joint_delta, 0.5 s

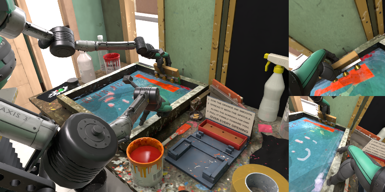R joints 51 15 -77 73 48 -36 39, 486 115 85, -17 34 -92, 88 47 1, 96, tips 15 -12 123, 23 106 124, 6 106 126, -10 40 66, -22 39 60. L joints 44 31 -30 48 12 -40 45, 667 431 109, 19 6 -98, -86 -48 -20, 12, tips 15 -33 123, 24 -60 125, 6 -60 125, -10 -43 56, -22 -42 51. Torso joints 326. Base. Camera 277 -567 597, 22 83 -51, 95 -30 -7

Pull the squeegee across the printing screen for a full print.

R503491495481523493486500t500500500i500500500m498502501r500500500l500500500 L501499500497499501500488t508453470i495527487m499524486r500501500l501500500 B500500500
